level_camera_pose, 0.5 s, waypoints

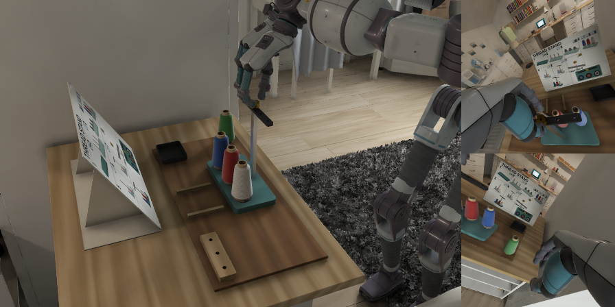R 82 606 1445, 0 100 0, -98 -1 -22, 31, tips 22 32 153, 33 84 155, 9 84 154. L 62 524 1084, -1 100 2, 73 0 68, 25, tips 21 -35 154, 34 -81 155, 9 -80 154. Camera 807, 0 54 84, 100 0 0
R520651611500600500402499478031t500500500i500500500m500500500 L515631521499600502573500568025t500500500i500500500m500500500

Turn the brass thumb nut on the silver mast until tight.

R520651611500600499402499478031 L515634521499600500557500582003t501491498i499507499m500503499
